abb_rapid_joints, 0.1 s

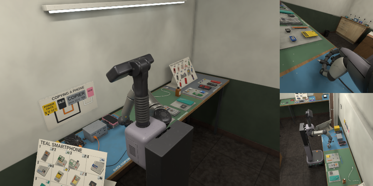R joints 117 22 13 105 108 70 40, 379 -309 20, 22 -46 -86, -91 -42 -1, 1, tips 14 28 90, 18 47 91, 5 37 53, -8 35 48. Torso joints 813. Base. Camera -450 508 917, 63 -64 -44, -72 -69 -5
MoveAbsJ [116.6,21.8,13.3,105.4,107.6,70.0,40.5], vmax, fine, tool0;
g_MoveTo 0.8;
Set_thumb [13.9,28.5,90.0];
Set_index [18.0,46.6,91.3];
Set_middle [5.2,37.1,53.5];
Set_ring [-8.3,34.6,48.3];
Set_torso [813.4];
Set_base [0.0,0.0,0.0];

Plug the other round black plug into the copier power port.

MoveAbsJ [123.7,22.3,14.9,110.2,105.6,69.4,37.9], vmax, fine, tool0;
g_MoveTo 0.0;
Set_thumb [15.9,40.6,83.4];
Set_index [17.7,36.6,85.4];
Set_middle [5.2,37.0,53.5];
Set_ring [-8.2,35.0,47.8];
